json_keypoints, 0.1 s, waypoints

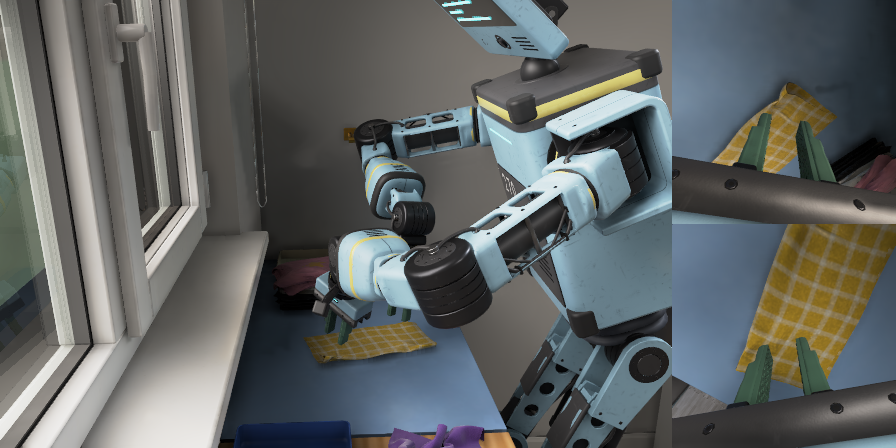R 335 -16 836, 14 6 -99, 77 -64 7, 26. L 468 72 837, 16 -34 -93, 68 -64 35, 28. Base. Camera 442 1195 1416, 2 -95 -30, -100 -1 -3
{"right": {"points": [318.3, -23.6, 954.2, 317.3, -1.5, 834.0, 353.0, -31.0, 837.3]}, "left": {"points": [448.5, 112.4, 948.1, 483.9, 56.5, 845.2, 451.3, 86.9, 828.5]}, "base": [0.0, 0.0, 0.000]}

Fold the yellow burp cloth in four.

{"right": {"points": [371.4, -52.0, 954.1, 361.4, -23.3, 835.4, 406.7, -41.4, 837.3]}, "left": {"points": [449.4, 109.0, 944.3, 492.5, 58.8, 841.4, 451.6, 77.8, 826.0]}}
